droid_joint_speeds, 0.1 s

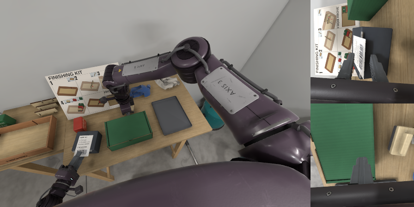R joints 92 -5 -121 63 -62 15 68, 520 41 962, 0 0 -100, 100 8 0, 0. L joints -11 66 -66 90 53 17 -32, 375 320 878, 90 -35 -26, -24 10 -97, 30. Torso joints 865. Camera 126 -15 1566, 56 -15 -81, -25 -97 0

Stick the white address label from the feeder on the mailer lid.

[0.00, 0.00, 0.00, 0.00, 0.00, 0.00, 0.00, 1.00, 0.00, 0.00, 0.00, 0.00, 0.00, 0.00, 0.00, 0.86, 0.000]
